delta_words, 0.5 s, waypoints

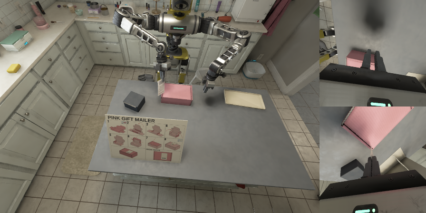R 37 663 668, 7 91 -41, 79 -30 -54, 0. L 344 718 628, 0 100 0, -9 0 -100, 12. Base. Camera 1715, 2 83 56, 100 -3 0

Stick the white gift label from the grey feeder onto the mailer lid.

R right 67 down 17 away 23 tipnear 16 cw 27 tipright 16 close 1 L right 0 B500500500
